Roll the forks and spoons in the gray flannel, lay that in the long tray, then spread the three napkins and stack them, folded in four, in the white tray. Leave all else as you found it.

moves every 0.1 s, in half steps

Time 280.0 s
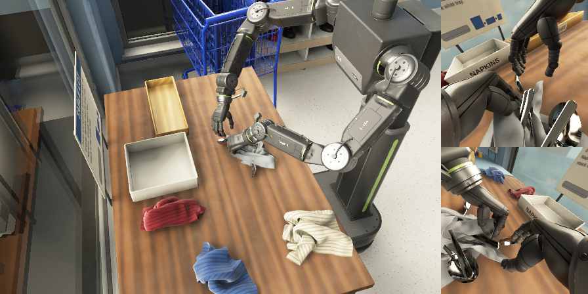C546 R500758518527594479439500420044t513511604i518567605m503568605r490568602l477569592e537677598 L507766505495593537600502508000t512467604i518462604m503460606r489462602l477461592e589714442

hold
hold
hold
hold
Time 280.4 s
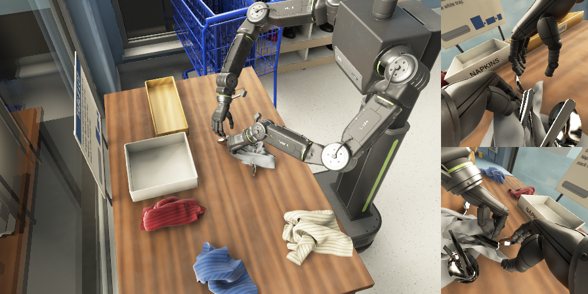C546 R500758518527594479439500420044t513511604i518567605m503568605r490568602l477569592e537677598 L507766505495593537600502508000t512467604i518462604m503460606r489462602l477461592e589714442

hold
hold
hold
hold
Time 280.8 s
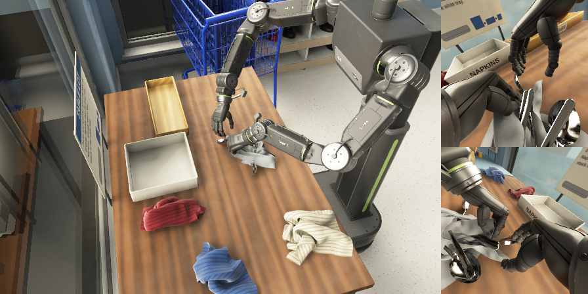C546 R500758518527594479439500420044t513511604i518567605m503568605r490568602l477569592e537677598 L507766505495593537600502508000t512467604i518462604m503460606r489462602l477461592e589714442

hold
hold
Lt505470484
hold
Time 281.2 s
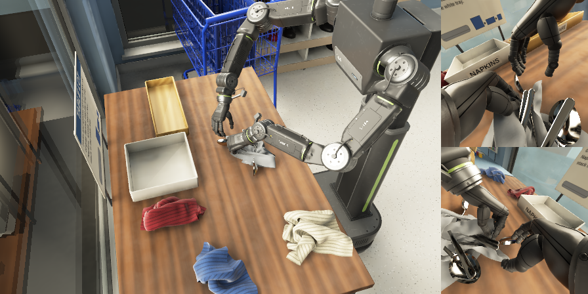C546 R500758518527594479439500420044t513511604i518567605m503568605r490568602l477569592e537677598 L507766505495593537600502508000t512467604i518462604m503460606r489462602l477461592e589714442

hold
Lt504474487i498513493m501510494
Lt503482493i498509496m501507496
Lt502486495i499507497m501507497
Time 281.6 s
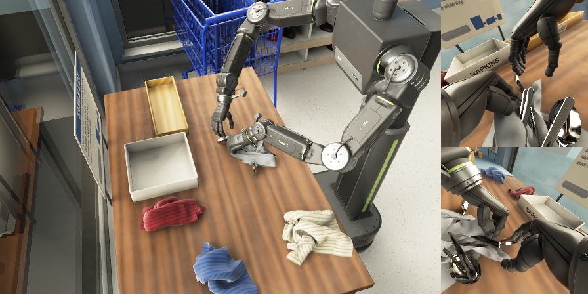C546 R500758518527594479439500420044t513511604i518567605m503568605r490568602l477569592e537677598 L507767505495593537600502508000t513466604i519461604m504460606r489462602l477461592e589714442

Lt502485494
R503494499 Lt501486494
R501492496500498500500
R498488493500494500500
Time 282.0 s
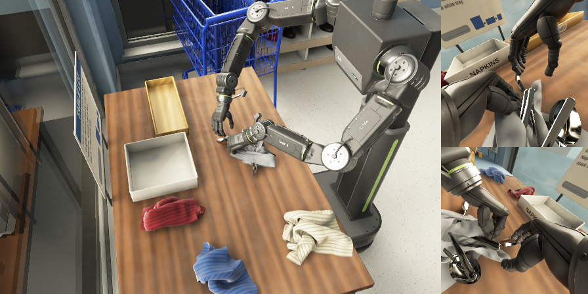C546 R500757518527594479440500420044t513511604i518567605m503568605r490568602l477569592e537677598 L507766505495593537600502508000t513467604i519462604m505459607r489462602l477461592e589714442

R494488487502488501500 Lt502485494
R489490484501478503500 Lt502484494i498507497
R485496480501470503500 Li498508496
R483498480501464504500 Lt502483493m499508495
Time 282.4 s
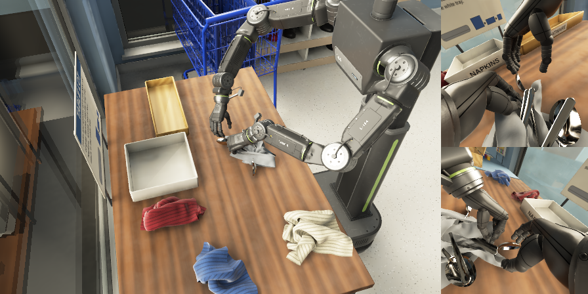C546 R498756516528594483448500414044t513511604i518567605m503568605r490568602l477569592e537680595 L507767505495593537600502508000t513466604i520462604m505459607r489462602l477461592e589714442

R485502480501464504500
R489504482503468505500 Lt501486495i496505498m500507496
R494508485501476503500
R501514490
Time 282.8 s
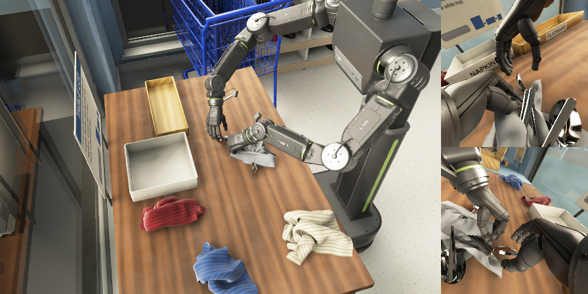C546 R495757513529595489465500406044t513511604i518567605m503568605r490568602l477569592e536684588 L507767505495593537600502508000t513466604i519461605m504460607r489462602l477461592e589714442

R506520494 Lt501486494i497508496
R508522496499498502500
R509522497e501510485
R509522497 Lt502485494i498509496m499508496
